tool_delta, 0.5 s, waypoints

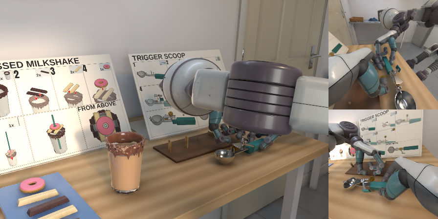R 301 374 901, -56 72 -41, -58 1 82, 8, tips 21 38 153, 23 77 155, 9 55 78. L 223 368 888, 37 82 -44, -78 1 -63, 17, tips 24 -32 133, 26 -84 135, 9 -55 92. Camera 396, 1 29 96, 100 -2 0

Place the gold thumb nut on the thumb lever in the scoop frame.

R500500500500500500492t504533487i506469487m500499500 L498502515495502499501t500500500i500500500m500500500
